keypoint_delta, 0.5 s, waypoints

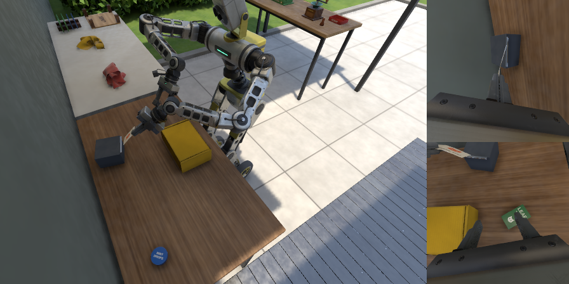R -250 707 847, -43 82 -38, -66 0 75, 70. L -325 682 618, -80 56 -20, 59 81 -10, 0. Base. Camera 853, 1 77 64, 100 -2 0

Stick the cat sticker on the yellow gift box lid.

R500500500 L687483511527532524525536507 B500500500
